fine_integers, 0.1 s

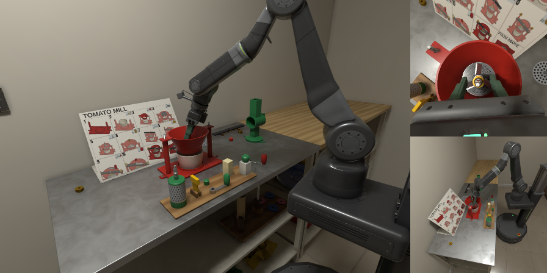R 598 159 154, 33 20 -92, 53 -85 1, 52. Base. Camera -53 730 475, 65 -67 -36, -73 -68 -4
59820,15891,15409,-28647,-8222,-5851,5155,0,0,0

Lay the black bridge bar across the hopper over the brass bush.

59829,15855,15716,-28645,-8225,-5877,5155,-1,-4,0
